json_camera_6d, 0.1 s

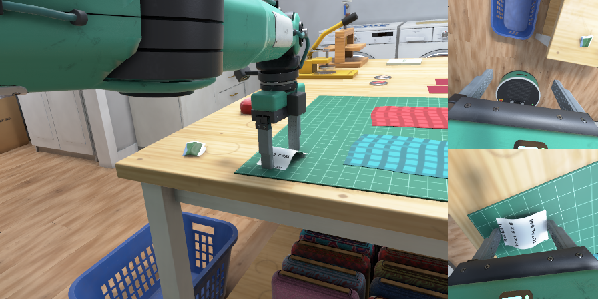R 106 5 667, 9 93 35, 63 -32 71, 87. L -336 -229 715, 9 93 35, 86 10 -49, 110. Camera 1043, -9 -93 -35
{"right": {"position": [0.106, 0.005, 0.667], "rotation": [-0.774, -0.150, 0.615, 0.626, -0.325, 0.709], "gripper": 0.087}, "left": {"position": [-0.336, -0.229, 0.715], "rotation": [0.495, -0.344, 0.798, 0.865, 0.102, -0.492], "gripper": 0.110}}

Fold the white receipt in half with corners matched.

{"right": {"position": [0.106, 0.010, 0.668], "rotation": [-0.775, -0.155, 0.613, 0.627, -0.318, 0.712], "gripper": 0.081}, "left": {"position": [-0.336, -0.229, 0.715], "rotation": [0.495, -0.344, 0.798, 0.864, 0.101, -0.492], "gripper": 0.110}}
